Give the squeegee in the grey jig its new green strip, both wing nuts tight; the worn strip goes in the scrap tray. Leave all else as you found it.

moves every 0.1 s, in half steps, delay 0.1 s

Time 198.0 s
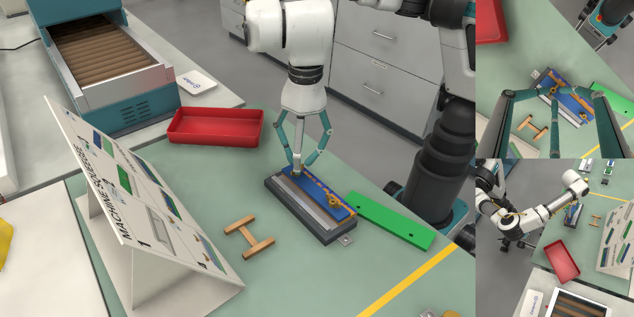C541 R526626387500600500563500422024t500481699i516509699m484509700e520554476

R501526504500488500500
R499514504500454500500
R499502504500416500500
R501498502500388500500
R502498499500370500500
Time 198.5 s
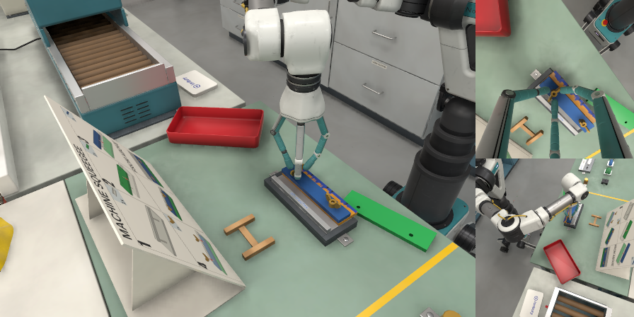C541 R525630388500600500588500452024t500481699i515511699m484509700e519557477

R502498499500366500500e499506503
R503498501501364502500i501497500
R502498499501364502500i501496500
R502498499500362500500i502496500
R502498499500362500500i502495500
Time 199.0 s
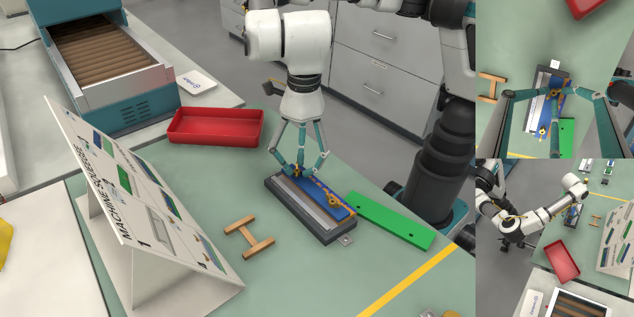C541 R525630388500600500592500540024t500481699i516512699m484509700e519558476

R502498499500364500500
R502498499498364501500i500495500
R502498499498364501500i500495500
R502498499500362500500e499506503
R504498499500362500500i499495499
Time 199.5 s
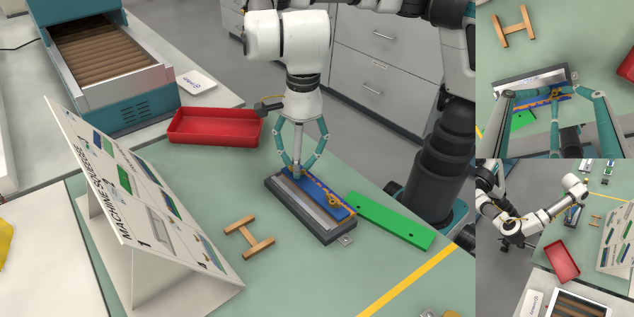C541 R525630388500600500502500600025t500481699i517510700m484509700e518561477

R503498497500362500500i499495499
R503498497500364500500
R504498499500364500500i498495499
R506498498500364500500i498495499
R506498498500362500500e499508498
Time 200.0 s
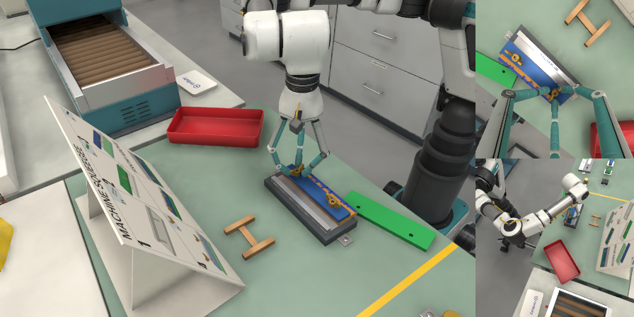C541 R525630388500600500421500562025t500481699i517510700m484509700e518562476

R506496498500362500500
R504496499500362500500i498495499
R504498501500364500500
R504498501500364500500e499502504
R504498501500364500500
